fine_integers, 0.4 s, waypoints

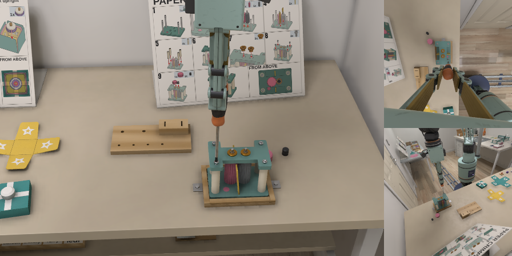R 498 -596 285, -2 0 -100, -99 16 2, 31. Base. Camera -322 -510 869, 77 -3 -63, -5 -100 0
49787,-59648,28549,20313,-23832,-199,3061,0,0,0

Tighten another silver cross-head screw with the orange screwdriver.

49792,-59829,28144,10947,-29435,-55,2025,-16,3,1
